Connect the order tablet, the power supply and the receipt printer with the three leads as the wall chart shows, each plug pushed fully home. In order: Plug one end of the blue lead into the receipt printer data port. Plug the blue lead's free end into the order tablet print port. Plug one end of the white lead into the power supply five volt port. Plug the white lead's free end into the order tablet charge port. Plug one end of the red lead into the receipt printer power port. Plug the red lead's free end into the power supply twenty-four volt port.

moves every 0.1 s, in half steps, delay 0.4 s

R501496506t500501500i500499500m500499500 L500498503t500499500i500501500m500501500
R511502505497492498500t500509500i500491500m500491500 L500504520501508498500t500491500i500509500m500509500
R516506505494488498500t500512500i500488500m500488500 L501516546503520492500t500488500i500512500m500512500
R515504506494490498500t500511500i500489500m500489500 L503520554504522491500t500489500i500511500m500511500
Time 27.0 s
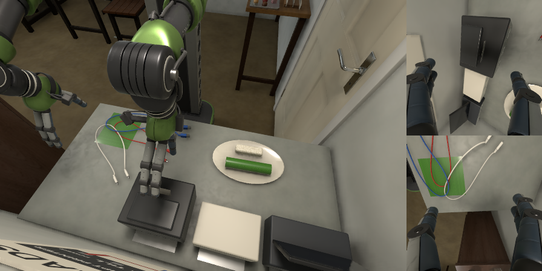C557 R401611338500600500480500402126t500425646i512574647m488574647e399525403 L477600297490588453518548586126t500575645i512426647m488426647e496538393

Rt500510499i500490499m500490499 Lt500489500i500511500m500511500
R501498506498498499500t500511500i500489500m500489500 L501504518t500489500i500511500m500511500
R499498504t500511500i500489500m500489500 Lt500489500i500511500m500511500
Rt500512500i500488500m500488500 Lt500489500i500511500m500511500
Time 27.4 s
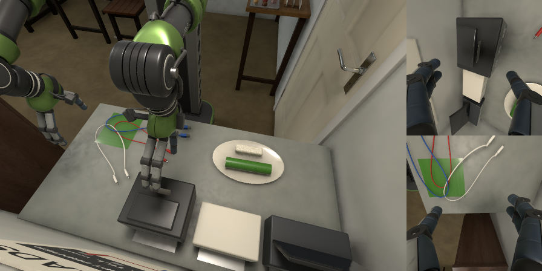C557 R403612338501600498484499401112t500435646i512563647m488563647e400527404 L477602301489589455524546585112t500565646i512436647m488436647e496539396

Rt500511500i500489500m500489500 Lt500489500i500511500m500511500
Rt500511500i500489500m500489500 Lt500489500i500511500m500511500
Rt500502500i500498500m500498500 Lt500500499i500501500m500501500
Rt500511499i500491499m500491499 L501496506t500492499i500506499m500506499
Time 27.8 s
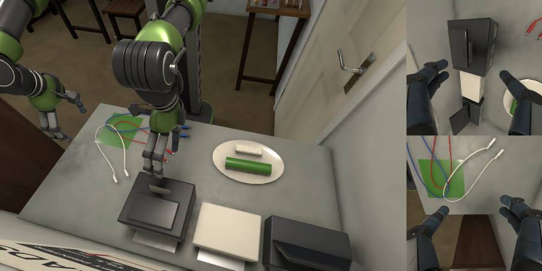C557 R404612338501600497485498401086t500448646i512551647m488551647e401528405 L477603304489589456529545584087t500553646i512449647m488449647e497542399

Rt500502500i500499500m500499500 L501494506500502500500t500496500i500504500m500504500
Rt500511498i500491499m500491499 L499496504t500495500i500505500m500505500
Rt500499500i500499500m500499500 Lt500493500i500506500m500506500
Rt500499500 Lt500485497i500512498m500512498
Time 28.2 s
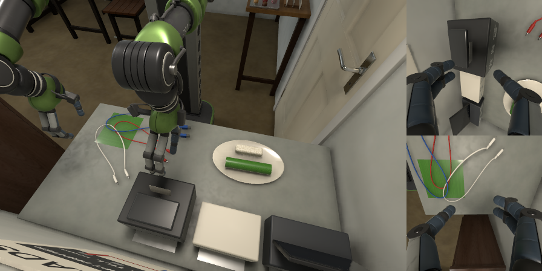C557 R404612338501600497485498401067t500457646i512541647m488541647e401528405 L477603304489589456529545585069t500544646i512458647m488458647e497542399

Lt500501500i500501500m500501500
Lt500505500i500497500m500497500
Lt500508501i500494501m500494501
hold
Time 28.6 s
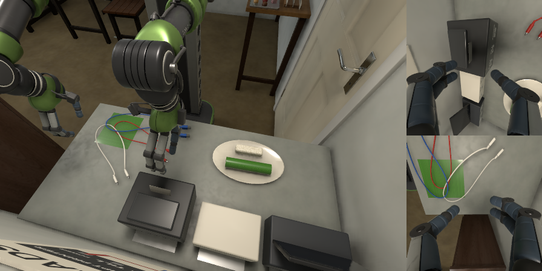C557 R404612338501600497485498401056t500463645i512536646m488536646e401528405 L477603305489589456529545584050t500533645i512466646m488466646e497542399

R502500504498498499500 L500500507
R515508493488484496500 L503508527502510497500
R531518485478468494500 L502518551504522491500
R545524486468452489500 L505528575507538488500
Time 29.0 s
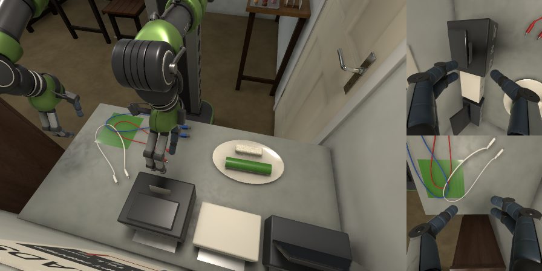C557 R404612338501600497485498401057t500462645i512537646m488537646e401528405 L477603305489589456529545584056t500537645i512464646m488464646e497542399

R555522493465442490500 L504536592509548484500
R560520509468432489500 L505540598510554480500
R563514522470424490500 L504540600511556478500
R562510540475420494500 L504540597511558478500
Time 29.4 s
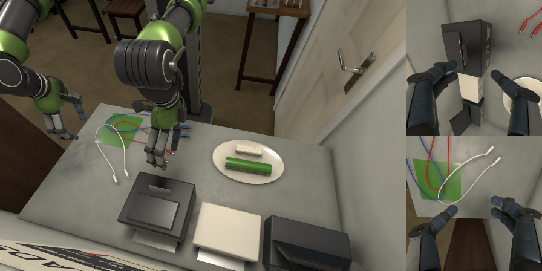C557 R407614336505599490496490401058t500462645i512537646m488537646e402530407 L477605309488590459537543583057t500538645i512463647m488463647e497544402

R560504556478418496500 L503540594513558479500
R554500572482418497500 L504540592511558478500
R547496579486420499500 L503540594512558477500
R534504579486424502500 L502540596512560477500
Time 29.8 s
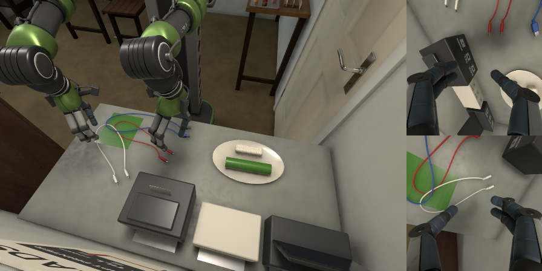C557 R419617338520595476539470413058t500462645i512537646m488537646e406543421 L478613328487594469569531566057t500538645i512463647m488463647e498553417

R523516571488428503500 L504540597511558478500
R516526566488430503500 L504540597513556479500
R511528563488432503500 L503540594511552481500
R511528563488432506500 L504536587509546484500
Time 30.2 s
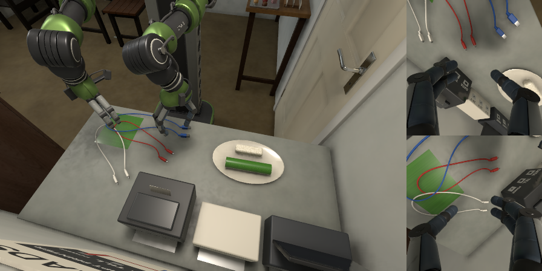C557 R426617348530593479570463440058t500462645i512537646m488537646e408551433 L479619342490597479588519543057t500538645i512463647m488463647e498557426

R508528563490434507500 L503530574507538488500
R508526563489434509500 L503520550504524491500
R508528563490434510500 L501510526
R508528563489434512500
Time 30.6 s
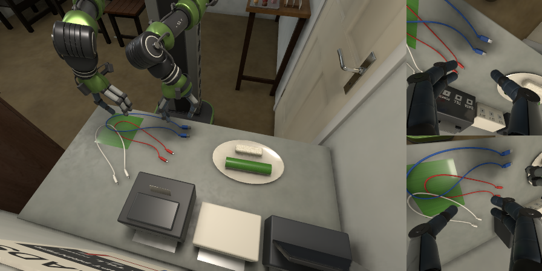C557 R429621360536592486589461476058t500462645i512537646m488537646e407557446 L479626358496599488599505513057t500538645i512463647m488463647e501560438

R508528563491434513500
R508528563491434516500
R507528565491434516500
R508530568490434517500
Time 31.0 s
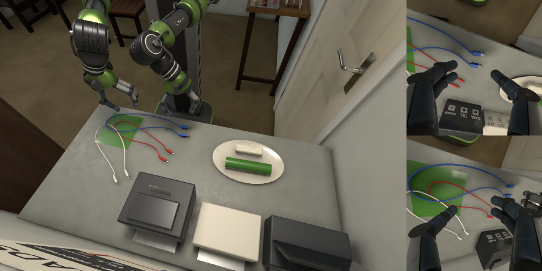C557 R431627372534594495592467520058t500462645i512537646m488537646e406561461 L480630366500600491600500499057t500538645i512463647m488463647e504562446

R508530568489436519500
R508530570490436520500
R507530572489436522500
R507532572489440522500
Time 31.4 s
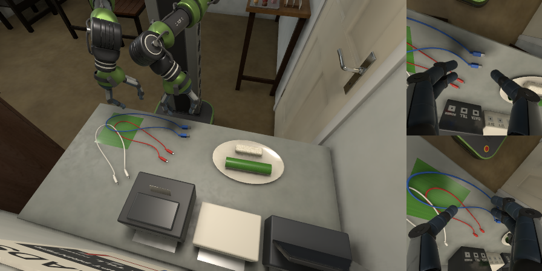C557 R432631381527596502582476551058t500462645i512537646m488537646e404562469 L480630366500600491600500499057t500538645i512463647m488463647e504562446

R508532570489444522500
R506528564491452519500
R506522554494462515500
R502514534496476509500
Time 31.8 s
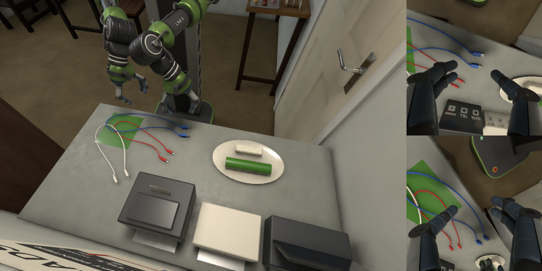C557 R433637393513599504559489580058t500462645i512537646m488537646e400562480 L480630366500600491600500499057t500538645i512463647m488463647e504562446

hold
R501502506
hold
hold
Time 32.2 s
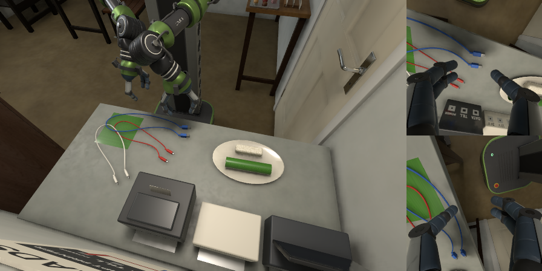C557 R434641403501600501536499593058t500462645i512537646m488537646e395562488 L480630366500600491600500499057t500538645i512463647m488463647e504562446

hold
R500498503
R499498504 L499500502
hold
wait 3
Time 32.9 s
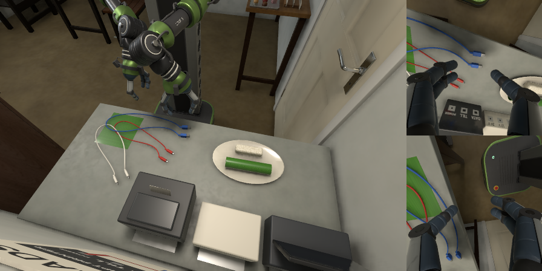C557 R434642404500600500533499594058t500462645i512537646m488537646e393561489 L480630366500600491600500499057t500538645i512463647m488463647e504562446

B503506497
B508516493
B514526488
B519535483
R509500494 B524544480
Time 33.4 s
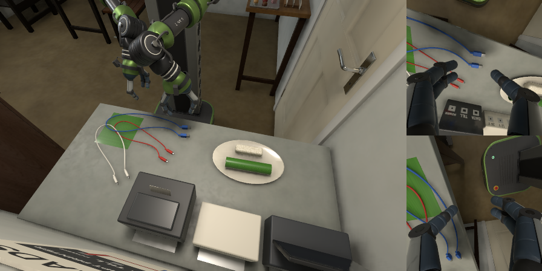C557 R434642404501600500533499594058t500462645i512537646m488537646e393561489 L479630366500600491600500499057t500538645i512463647m488463647e503562446

B527551477
B529554475
B530556473
B530555474
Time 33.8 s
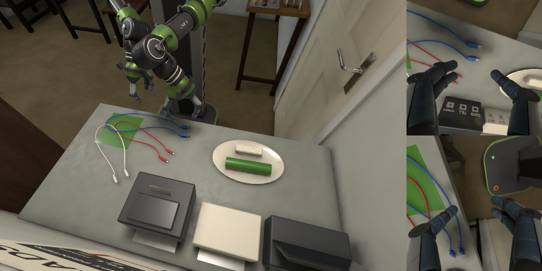C557 R439642398501600500536500593058t500462645i512537646m488537646e402561484 L484629358500600491600500495057t500538645i512463647m488463647e511562437

B528552475
B526547478
B522541481
B517533484
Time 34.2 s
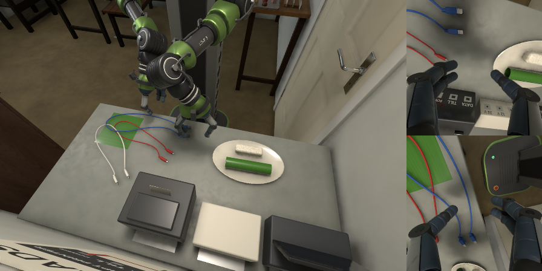C557 R454642382500600500543499590058t500462645i512537646m488537646e423561471 L495630339499600491599500488057t500538645i512463647m488463647e527562415

B512524489
B507513494
hold
hold
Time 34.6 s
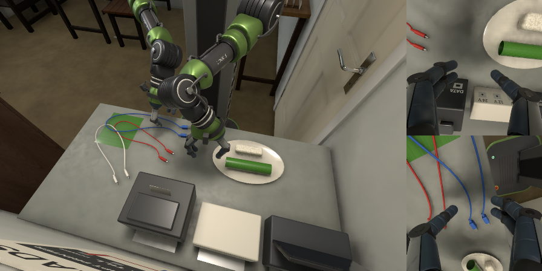C557 R465642366500600501549499587058t500462645i512537646m488537646e440561458 L503630320498600492598500481057t500538645i512463647m488463647e540562395

hold
hold
hold
hold
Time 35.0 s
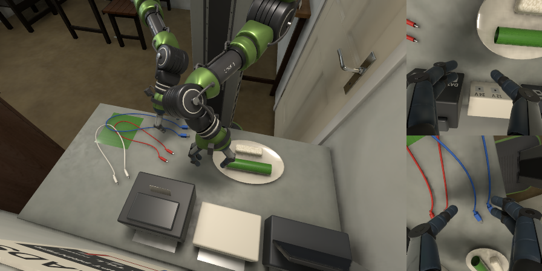C557 R468642362500600501551499586058t500462645i512537646m488537646e445561454 L505630315498600492598500479057t500538645i512463647m488463647e544562389

hold
hold
hold
hold
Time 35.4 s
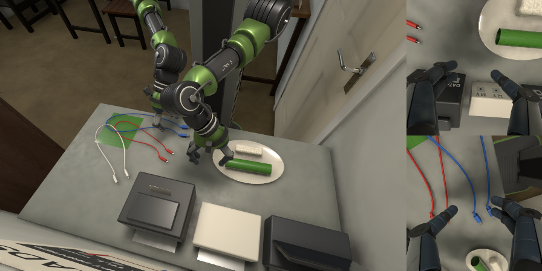C557 R467642363501600500551499586058t500462645i512537646m488537646e445561454 L504630316498600491598500479057t500538645i512463647m488463647e544562389

hold
hold
hold
Rt500498501i500502501m500502501
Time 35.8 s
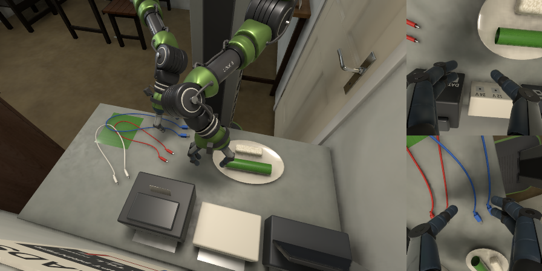C557 R468642362501600500551499586058t500462645i512537646m488537646e445561454 L505630315498600491598500479057t500538645i512463647m488463647e544562389

Rt500489503i500511503m500511503
Rt500480503i500522503m500522503
Rt500469500i500531500m500531500
Ri500523498m500523498
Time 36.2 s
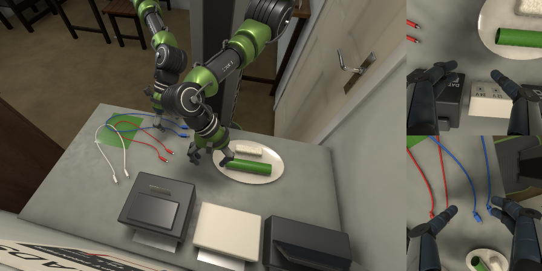C557 R468642362501600500551499586058t500462645i512537646m488537646e445561454 L505630315498600491598500479057t500538645i512463647m488463647e544562389

Rt500483497i500517497m500517497
hold
hold
hold
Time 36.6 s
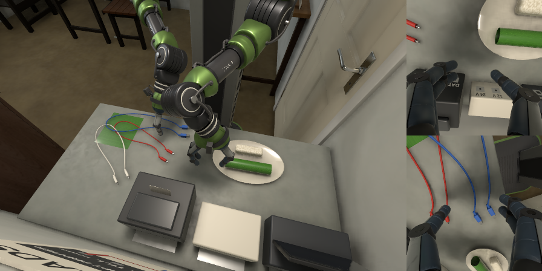C557 R468642362501600500551499586109t500437648i512562649m488562649e445561454 L505630315498600491598500479057t500538645i512463647m488463647e544562389

R504498498t500508500i500492500m500492500
R508498496499498502500t500511500i500488500m500488500
Rt500511499i500489499m500489499
R504498498t500510499i500490499m500490499
Rt500511500i500489500m500489500
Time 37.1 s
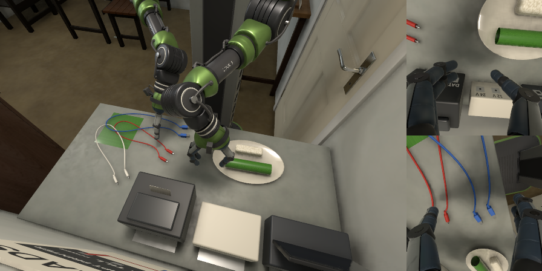C557 R468642362501600500551499586126t500426646i512574647m488574647e445561454 L505630315498600491598500479057t500538645i512463647m488463647e544562389

Rt500512500i500488500m500488500
Rt500512500i500488500m500488500
Rt500511497i500488497m500488497
Rt500512492i500488492m500488492
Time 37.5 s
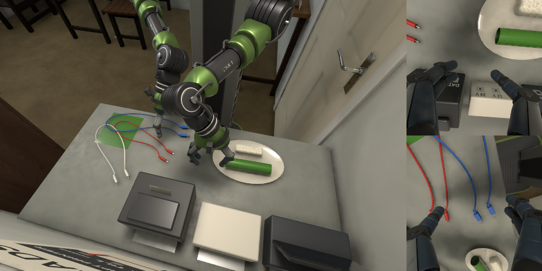C557 R468642361500600500551500586105t500438646i512560647m488560647e445561453 L505630315498600491598500479057t500538645i512463647m488463647e544562389

Rt500513486i500487486m500487486
Rt500509492i500494495m500494495
Rt500507498i500496499m500496499
Rt500501496i500498496m500498496
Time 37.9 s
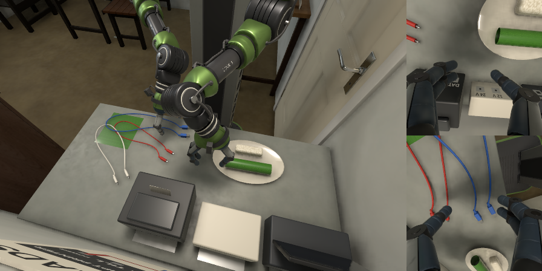C557 R468642361500600500551500586076t500453645i512546646m488546646e445561453 L505630315498600491598500479057t500538645i512463647m488463647e544562389

Rt500503498i500497498m500497498
Rt500509496i500493498m500493498
R500504503500498500500t500503497i500498496m500498496
R494522508500494500500t500508497i500492496m500492496
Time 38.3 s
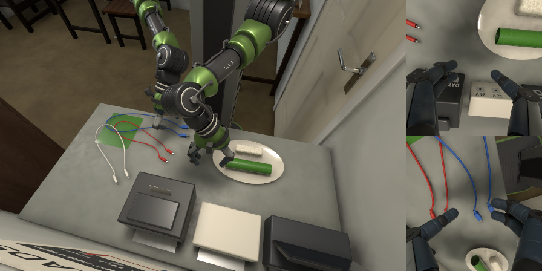C557 R468642361500600500551500586052t500466635i512535637m488535637e445561453 L505630315498600491598500479057t500538645i512463647m488463647e544562389

R486544512500490500500t500507499i500494497m500494497
R482560514500486500500t500511499i500489499m500489499
R483564513500486500500t500505500i500494500m500494500
R490556510500490500500t500505500i500495500m500495500
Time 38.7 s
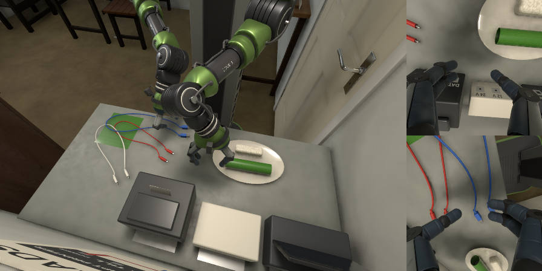C557 R469642361500600500550500586040t500472631i512529634m488529634e445561453 L505630315498600491598500479057t500538645i512463647m488463647e544562389

R495544506500494500500t500502499i500498499m500498499
R498532503t500506497i500496498m500496498
R499522502t500501500i500499500m500499500
Rt500502499i500498499m500498499
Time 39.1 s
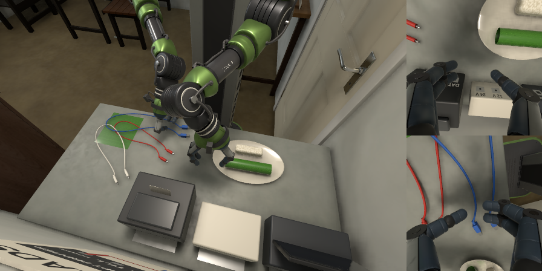C557 R466651363500600500544500590022t500481629i512520631m488520631e445561453 L505630315498600491598500479057t500538645i512463647m488463647e544562389

Rt500498502i500501501m500501501
Rt500501500i500498500m500498500
Rt500503498i500497499m500497499
Rt500498501i500499500m500499500
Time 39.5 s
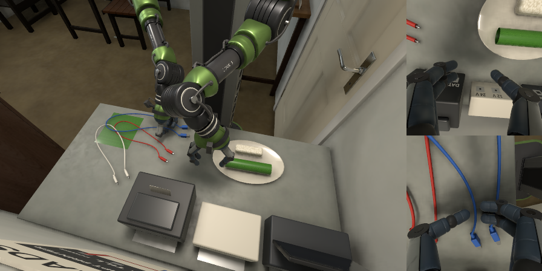C557 R465657364500600501542500591015t500485628i512517630m488517630e446562451 L505630315498600491598500479057t500538645i512463647m488463647e544562389

hold
R502500501t500497502
Rt500503502i500496501m500496501
Rt500503501
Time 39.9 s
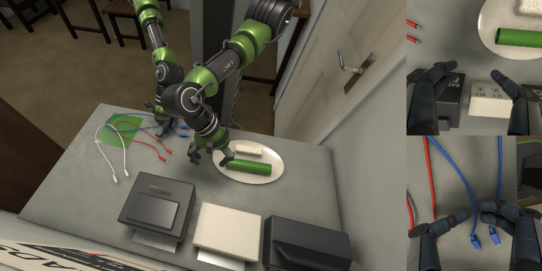C557 R465658364500600500542500591013t500486628i512516630m488516630e446562451 L505630315498600491598500479057t500538645i512463647m488463647e544562389

Rt500504501i500495500m500495500
Rt500504501i500495500m500495500
Rt500504501i500495500m500495500
Rt500504501i500495500m500495500
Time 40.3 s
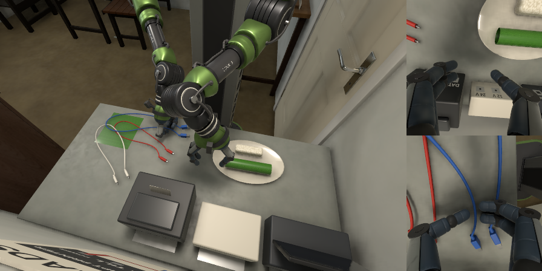C557 R465658364500600500542500591011t500486629i512514631m488514631e446562451 L505630315498600491598500479057t500538645i512463647m488463647e544562389

Rt500505500i500495500m500495500
R499504504500500500500t500505500i500494500m500494500
R499504504t500500499i500494499m500494499
R499502504i500493499m500498499
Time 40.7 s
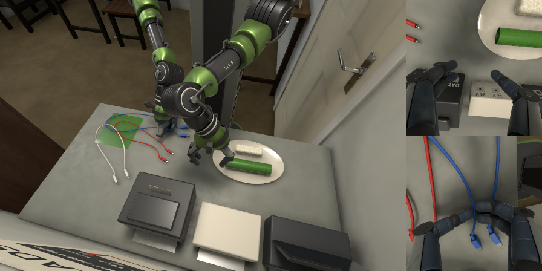C557 R465657363500600500542500591001t500491629i512509631m488509631e446562451 L505630315498600491598500479057t500538645i512463647m488463647e544562389

Rt500503498i500497498m500497498
Rt500507497i500497497m500496497
R500500503t500509496i500496496m500494496
hold
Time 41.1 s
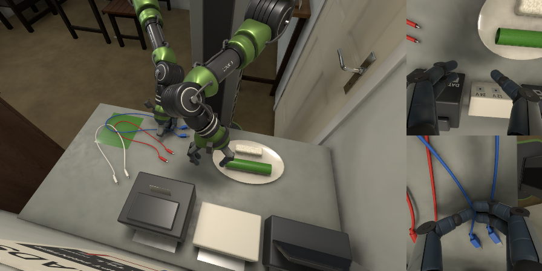C557 R465657363500600500542500591000t500492630i512506632m488507632e446562451 L505630315498600491598500479057t500538645i512463647m488463647e544562389

R500498503
R500496503m500495497
R500492503
R502488501
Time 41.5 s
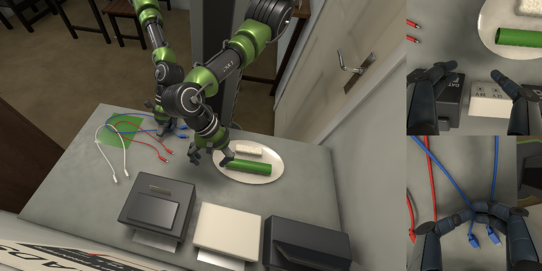C557 R465657363500600500542500591000t500492630i512505631m488506631e446562451 L505630315498600491598500479057t500538645i512463647m488463647e544562389

R500484500
R500480500
R499472502
R500462503500504497500
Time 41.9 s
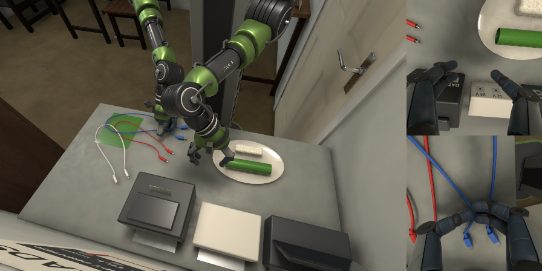C557 R465657364500600500542500591000t500492630i512505631m488506631e446562452 L505630315498600491598500479057t500538645i512463647m488463647e544562389

R500456503500510493500
R499458502499522484500
R497464500500532476500
R495468496501540471500
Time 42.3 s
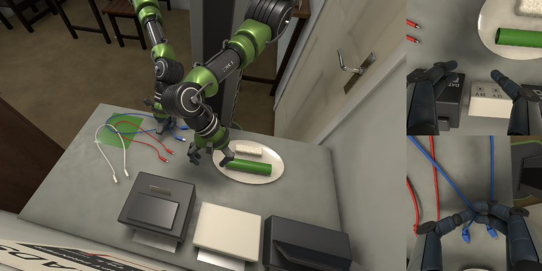C557 R465654364500600500542500591000t500492630i512505631m488506631e446561453 L505630315498600491598500479057t500538645i512463647m488463647e544562389

R493470492502544470500
R491474489502546470500
R488476486501548468500
R486480485501548468500
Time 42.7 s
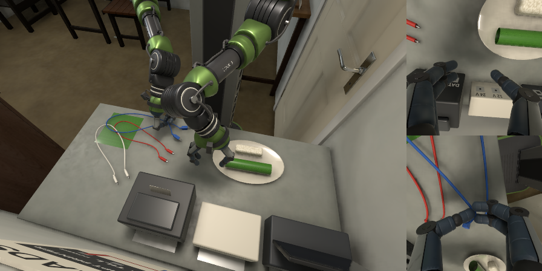C557 R465646364510599499553495584000t500492629i512505631m488506631e445561457 L505630315498600491598500479057t500538645i512463647m488463647e544562389

R485480484502548470500
R486482482502546470500
R487482483502548470500
R487482483502548470500
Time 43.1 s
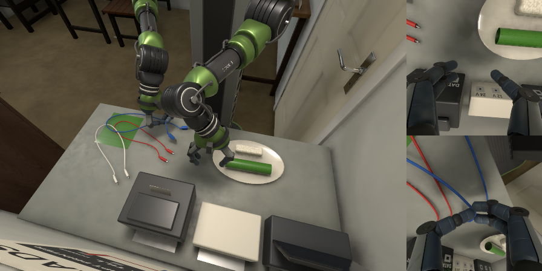C557 R464642362526597496570484569000t500493629i512505631m488506631e447561457 L505630315498600491598500479057t500538645i512463647m488463647e544562389

R487482483504548471500
R487482483504548471500
R487484483504548471500
R488484486504548471500
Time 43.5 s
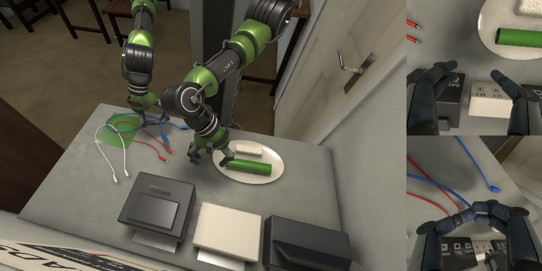C557 R462639358543589487583467544000t500493629i512505631m488506631e450561457 L505630315498600491598500479057t500538645i512463647m488463647e544562389

R488484486506548472500
R489484485506548472500
R489484485506548472500
R489484485506550472500
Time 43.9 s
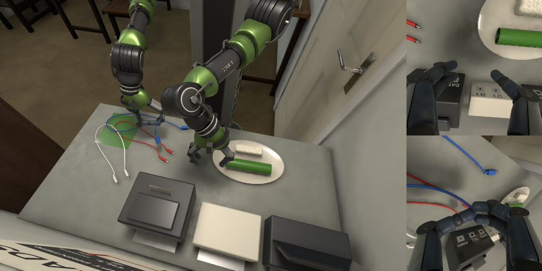C557 R460636355552581475585451519000t500493629i512505631m488506631e451561456 L505630315498600491598500479057t500538645i512463647m488463647e544562389

R491484486507548473500 L498498503502498504500t500499500i500501500m500501500
R491484486508548471500 L488494506508494513500t500496500i500504500m500504500
R491484486508548471500 L479490509518486523500t500499500i500501500m500501500
R489486485508548471500 L467488511525480533500t500496500i500503500m500503500
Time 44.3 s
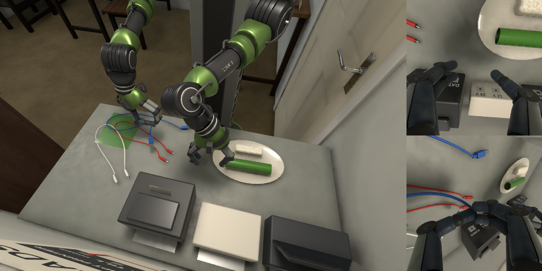C557 R458633352556574463579439496000t500493629i512505631m488506631e452561455 L505630315498600491598500479057t500538645i512463647m488463647e544562389

R491486486510548473500 L463486513531474540500t500499500i500501500m500501500
R489484485511548471500 L462486515533470544500
R492484484511548471500 L462486515535468543500
R492484484511548471500 L462488515535466543500
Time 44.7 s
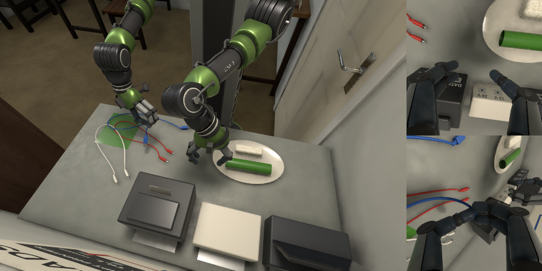C557 R456631349555567450563427473000t500493629i512505631m488506631e453561455 L503629316492600495598507482053t500536645i512465647m488465647e544562388

R492484484513548472500 L465488514537462542500
R490482483513546472500 L467488515538462540500
R490482483514546471500 L468488514538460540500
R490482483514546471500 L468490514537460537500
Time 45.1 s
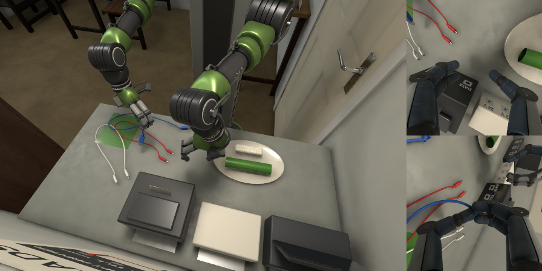C557 R454628346550561439539421453000t500493629i512505631m488506631e453561454 L496627319468594510595532502051t500535645i512466647m488466647e543561385

R492486487514540473500 L473492513534464532500
R496490492510526483500 L484494508522476521500
L494496505
hold
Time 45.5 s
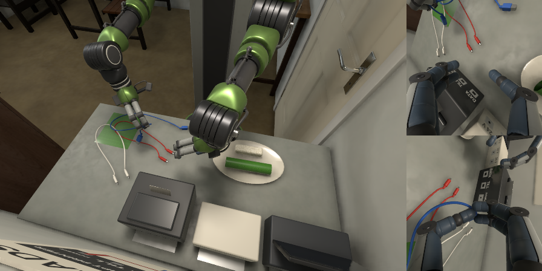C557 R452625342540558430507421439000t500493629i512505631m488506631e453562452 L488625321441578520579551535051t500535645i512466647m488466647e544561381

hold
hold
R496494495504514491500 L490498507513486509500
R494488488511530481500 L479494512526472519500
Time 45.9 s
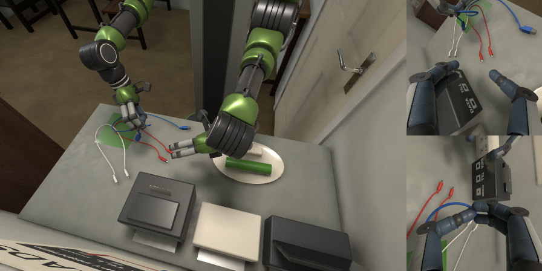C557 R451624340535559427490425434000t500493629i512505631m488506631e453562451 L485624322430568520567554551051t500535645i512466647m488466647e545561381

R490484483517540473500 L472492514537462527500
R490482480520542470500 L471492513539458531500
R490480480521542468500 L469492515540458529500
R490480480521542468500 L469492515542458528500
